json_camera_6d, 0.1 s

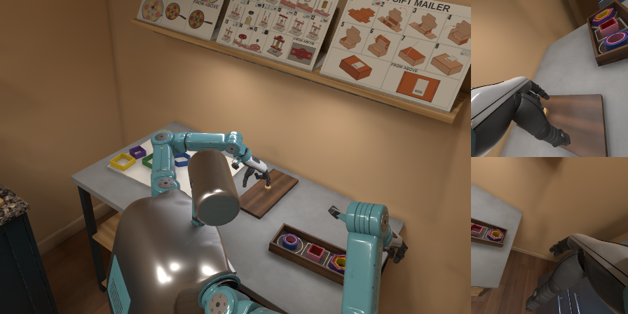R 335 254 944, -6 83 56, 89 -21 41, 96, tips 15 -12 123, 21 106 124, 4 106 125. L 87 113 1640, -6 83 56, -99 2 -13, 56, tips 15 2 125, 15 -95 125, 7 -44 74. Base. Camera 1110, 6 -83 -56
{"right": {"position": [0.335, 0.254, 0.944], "rotation": [-0.453, -0.524, 0.721, 0.889, -0.210, 0.406], "gripper": 0.096, "thumb": [0.015, -0.012, 0.123], "index": [0.021, 0.106, 0.124], "middle": [0.004, 0.106, 0.125]}, "left": {"position": [0.087, 0.113, 1.640], "rotation": [0.119, 0.562, -0.819, -0.991, 0.020, -0.131], "gripper": 0.056, "thumb": [0.015, 0.002, 0.125], "index": [0.015, -0.095, 0.125], "middle": [0.007, -0.044, 0.074]}, "base": [0.000, 0.000, 0.000]}

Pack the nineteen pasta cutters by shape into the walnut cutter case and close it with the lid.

{"right": {"position": [0.335, 0.254, 0.944], "rotation": [-0.453, -0.523, 0.722, 0.889, -0.210, 0.406], "gripper": 0.096, "thumb": [0.015, -0.012, 0.123], "index": [0.021, 0.106, 0.124], "middle": [0.004, 0.106, 0.125]}, "left": {"position": [0.055, 0.084, 1.678], "rotation": [0.231, 0.556, -0.799, -0.971, 0.083, -0.223], "gripper": 0.056, "thumb": [0.015, 0.002, 0.125], "index": [0.015, -0.095, 0.125], "middle": [0.007, -0.044, 0.074]}, "base": [0.000, 0.000, 0.000]}
